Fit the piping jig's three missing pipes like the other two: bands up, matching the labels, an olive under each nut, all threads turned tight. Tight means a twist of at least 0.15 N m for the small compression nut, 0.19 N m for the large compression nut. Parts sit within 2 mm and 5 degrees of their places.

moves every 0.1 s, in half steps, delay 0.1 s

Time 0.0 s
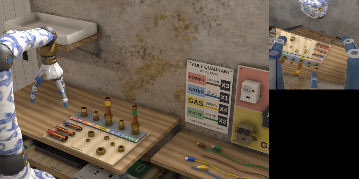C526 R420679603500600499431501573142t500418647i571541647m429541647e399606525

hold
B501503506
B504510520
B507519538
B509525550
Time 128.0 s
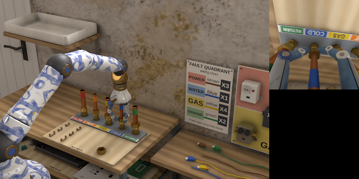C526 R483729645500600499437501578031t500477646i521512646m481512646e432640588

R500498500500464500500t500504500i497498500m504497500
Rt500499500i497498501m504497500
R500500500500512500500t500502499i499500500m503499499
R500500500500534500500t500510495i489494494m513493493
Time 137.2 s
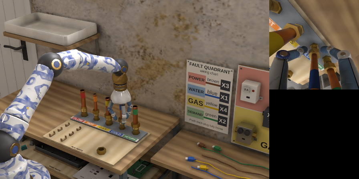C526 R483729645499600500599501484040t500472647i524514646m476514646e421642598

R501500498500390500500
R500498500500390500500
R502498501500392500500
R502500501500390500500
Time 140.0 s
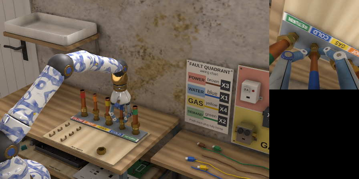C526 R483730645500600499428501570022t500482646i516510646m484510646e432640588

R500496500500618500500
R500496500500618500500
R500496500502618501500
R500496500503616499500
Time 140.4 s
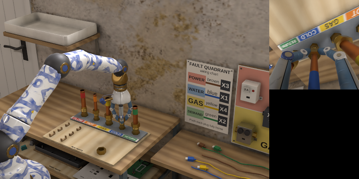C526 R483730645500600498509502600022t500482646i516510646m484510646e428641592

R500496500500618500500
R500496500500618500500
R500496500500618500500
R500496500500618500500
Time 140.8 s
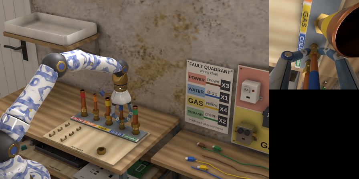C526 R483730645499600499583502555021t500482646i516510646m484509646e425641595

R500496500500618500500
R500496500501618498500e476506520
R500496500501618498500
R500496500500616500500
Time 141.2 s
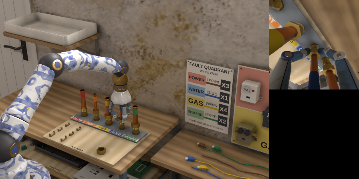C526 R483730645498600500595502470022t500482646i516510646m484509646e421643599

R500496500500618500500
R500496500500616500500
R498496499500606500500
R498496499500590500500
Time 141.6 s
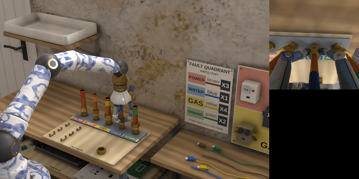C526 R483730645499600501537501407022t500482646i516510646m484510646e417645602

R500496500498572499500
R500496500500558500500i472489483m522484484
R501496498500546500500
R501496498500534500500i470491483m519481485
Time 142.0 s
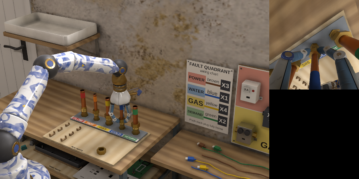C526 R482730645500600500481500402022t500482646i519508646m487513645e415647604

R501496498500524500500
R501496498500512500500i469492482m519480485
hold
Ri468494482m517479485
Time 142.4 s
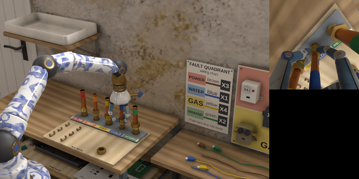C526 R482730645500600501464500407022t500482646i520507646m488513645e414647605

hold
Rt500514493i476495488m514485490
R501494498500498500500t500504499i493499498m504495498
R501494498500494500500t500499500i501500500m499500500
Rt500499500i501500500m499500500
Rt500498499i501501499m499501499
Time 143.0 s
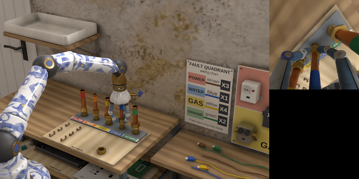C526 R483730645500600501467500406026t500480647i521508647m486514646e414647605

Rt500498499i502501499m499501499
R501494498t500495500i504503500m494502500
R501478498t500494500i503504500m493500500
R500454500i501504501m493499501
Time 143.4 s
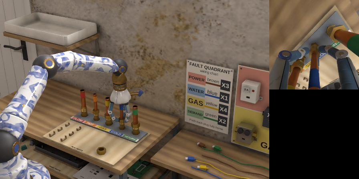C526 R483728645500600500467500406033t500476646i524509646m483516646e414647605

R498422499t500498500
R498400496500496500500i499502500m498499501e496474483
R493402484500480500500
R485416467499458502500t500496500i503502499m496501500
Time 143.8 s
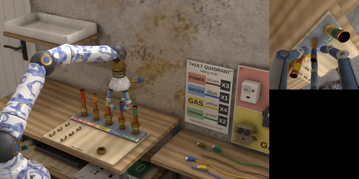C526 R482711644500600501470501405038t500473646i524513647m477514647e413642602

R475440445497432501500
R468466431498412499500i503502500
R465486424498402499500m498501500
R465500424497400501500
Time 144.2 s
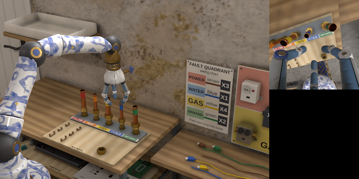C526 R477700632500600501524501403045t500469646i526515646m474515647e408629592

R467512428497398501500
R468524431497398501500
R472536435498400499500
R474548439498400499500
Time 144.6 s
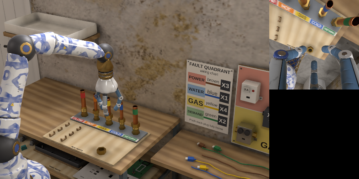C526 R469703616500600501584500446046t500469646i526515646m473515647e403617577

R475560445497400501500
R478568451497400501500
R482578461498400499500
R485578467498406499500
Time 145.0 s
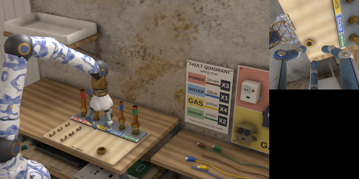C526 R464717605500600500598500519046t500469646i526515646m473516647e404614569

R490564478498428499500
R494544487500454500500
R497522493500478500500
hold
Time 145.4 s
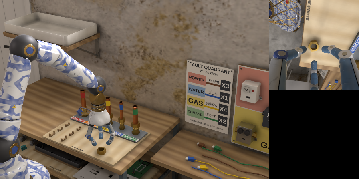C526 R462730601500600500579500562046t500469646i526515646m473516647e408615569

hold
R499500502500500500500
R499508502
R497518501
R498530499499500502500
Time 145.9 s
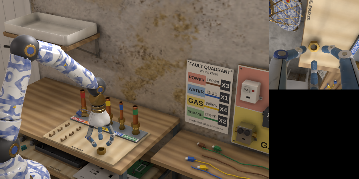C526 R462731601500600500578500563046t500469646i526515646m473516647e408615570

R498538499e510514525
R498536499
R498528499t500502500i498499500m502499500
R500518500t500504500i496498500m504497500
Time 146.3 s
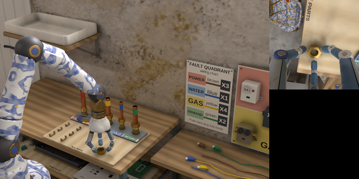C526 R462738601499600499578501563046t500469646i526515646m473516647e411618574

R500510500
Rt500504500i496498500m504498500
Rt500504500i496498500m505498500
Ri496498500m505498500
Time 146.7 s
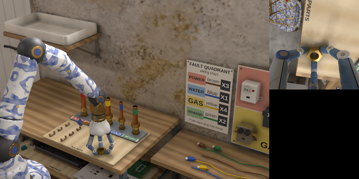C526 R462741601499600499578501563038t500473646i523513646m477513647e412619575

Rt500504501i496497500m504497500
Rt500504501i501500500m500500499
R500500500t500501500i497498499m504498499
R500498500500498500500t500505497i490494496m511494496
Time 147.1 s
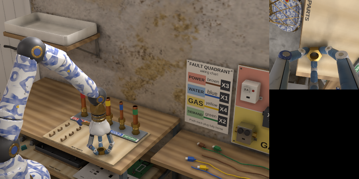C526 R462740601499600499578501563032t500477647i521512647m479512647e412619575

R499490502500496500500t500510494i483491492m517490492
R498480503500488500500t500513494i482490491m517490491
R497464512500466500500i483491491
R493450522500440500500t500512495
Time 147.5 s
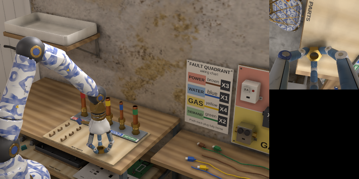C526 R461738601499600499575501566029t500477646i520511646m481511647e411618574

R487442532500422500500i483492492
R485440540500410500500
R484444549500406500500
R481446557500404500500
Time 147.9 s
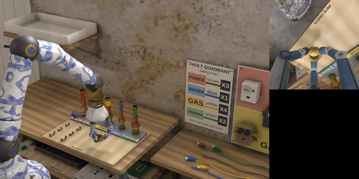C526 R459727608500600500529500596029t500477646i520511646m481511646e408615568

R477448563500404500500
R475452567500406500500
R473454573500406500500
R473458577500404500500
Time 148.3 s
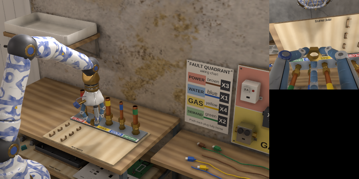C526 R455715621500600500458500591029t500477646i520511646m481510646e407614568

R470462583500404500500
R469464587500404500500
R467468590500406500500
R467472590500406500500
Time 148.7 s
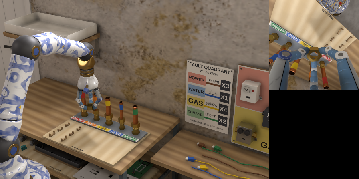C526 R449706639500600499408500539029t500477646i520511646m481510646e409617574

R465478594502404501500e511536554
R466482597502404501500
R465486598503406499500
R468490593503412499500
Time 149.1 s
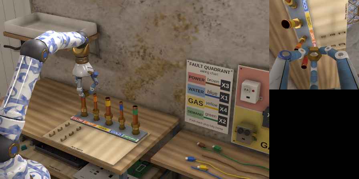C526 R441701660500600499405499468029t500477646i520511646m481510646e412626586

R473496573501432498500i484491492m517492492
R482500548501454498500
R490498524503476499500
hold
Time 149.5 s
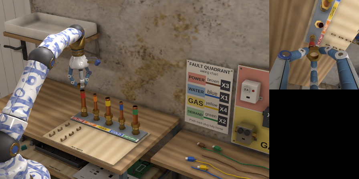C526 R436700676500600499434500425029t500477646i520511646m481511646e413638598

hold
hold
R503506499t500518492i477488487m523488487
R506514499t500520490i474486484m526487484
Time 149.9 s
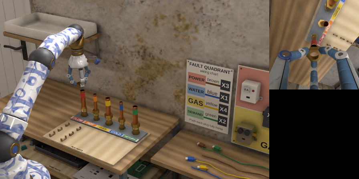C526 R435699677500600500437500423029t500477646i520511646m481511646e413638598

R507522500m526486484
R507528500
R506528499
R503524499
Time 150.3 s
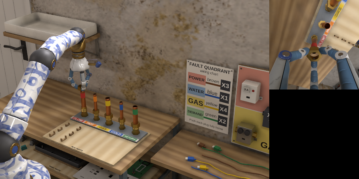C526 R437704677500600500436500423028t500478645i520511646m481511646e414639599

R500524500
R498530499
R500542500
R500554500
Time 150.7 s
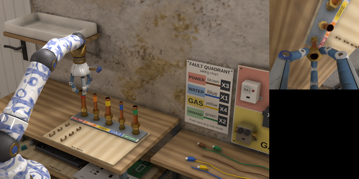C526 R437710677500600500436500423028t500478645i520511646m481511646e415639599

R500562500
R498562499
R500550500
R500536500
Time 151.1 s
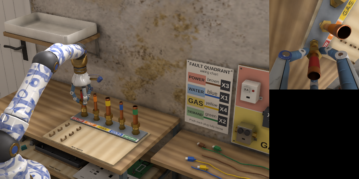C526 R437723677500600500436500423028t500478645i520511646m481511646e416642600

R500522500
R498512499500502500500
R501504498500518500500
R501504498500540500500
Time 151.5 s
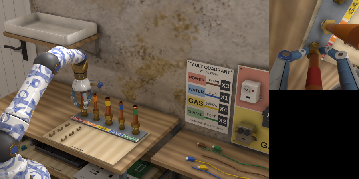C526 R437729677500600500436500423028t500478646i519511646m481511646e417643601

R500504500500570500500
R500504500500594500500
R500504500500608500500
R500504500500612500500
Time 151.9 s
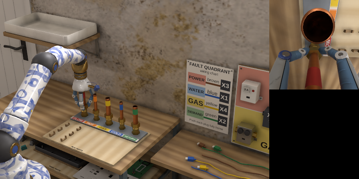C526 R437729677500600500408500462028t500478646i520511646m481511646e414643602

R500504500499610502500e473504514
R500504500499610502500i474487485
R500504500498612499500
R500504500498612499500
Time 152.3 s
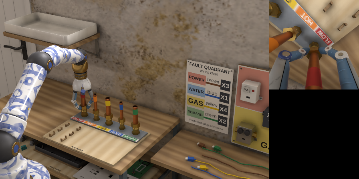C526 R437729677500600499409500542028t500478646i520511646m481511646e409643604

R500504500500612500500
R500502500500612500500
R500502500499610502500
R500502500499610502500
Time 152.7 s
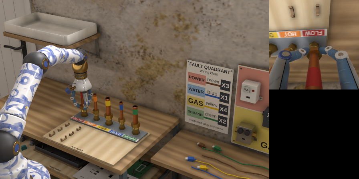C526 R437729677500600499471501596028t500478646i520511646m481511646e405644606

R500502500500612500500
R502502501500612500500
R502502501500612500500
R500502500500612500500
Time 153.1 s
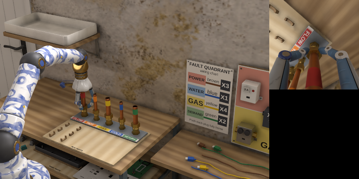C526 R437729677499600499551501586028t500478646i520511646m481511646e402645607

R500500500500612500500
R500500500500612500500t500520490i473488485m525486485e476510511
R500500500500610500500
R500500500500610500500
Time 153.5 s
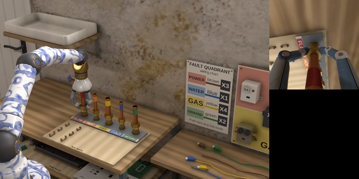C526 R437729677499600499598501519028t500478646i520511646m481511646e397646609

R500500500502610501500
R500500500502610501500
R500500500500608500500
R500500500500602500500t500515493i480490490m520489490
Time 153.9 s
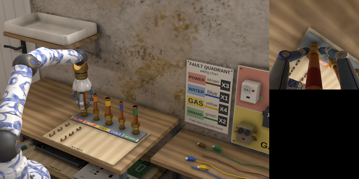C526 R437729677499600500580501440028t500478646i519511646m481511646e393648610

R500498500500582500500t500505498i493497497m507496497
R500498500500556500500t500499500i501500500m499500500
R500500500500528500500t500499500i501501500m499500500
Rt500498500i501501500m499500500
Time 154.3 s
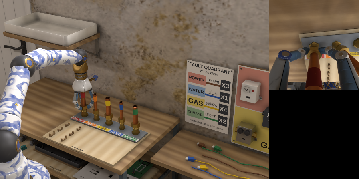C526 R437729677499600500531500405031t500477646i520511646m480511647e391649611

Rt500498500i501501500m499501500
Rt500494500i505503500m494503500
Rt500494500i505503500m493504499
R500500500500486500500m494503500
